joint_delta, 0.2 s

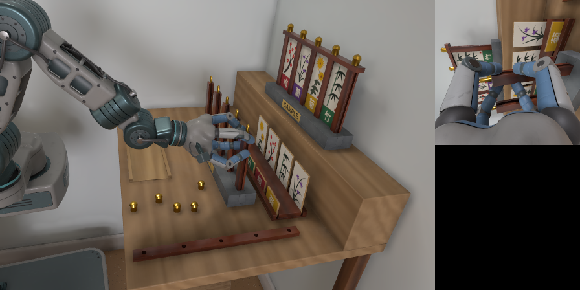R joints 96 -84 16 126 -10 -39 -142, 605 -235 184, 97 -7 -22, -10 72 -68, 32, tips 0 -26 156, 27 0 156, 0 25 157, -25 0 156. Torso joints 492. Base. Camera 250 -878 595, 35 79 -50, 93 -36 9

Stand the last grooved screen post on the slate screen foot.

R503505506497484498487485t500517492i473498486m503473485r526498486 B500500500
